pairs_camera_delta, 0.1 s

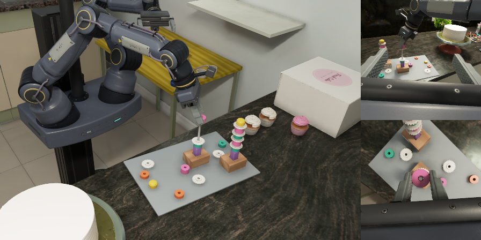R 64 -9 1058, 37 80 47, -18 56 -81, 28. L -85 -344 1246, 17 63 -76, -98 6 -17, 110. Camera 786, 6 -82 -57

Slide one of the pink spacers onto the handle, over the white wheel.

R: position x=+0 y=+7 z=+5 rotation rx=-0.3 ry=+0.4 rz=-0.6 grip=-28 | L: position x=+0 y=+0 z=+0 rotation rx=+0.0 ry=+0.0 rz=-0.1
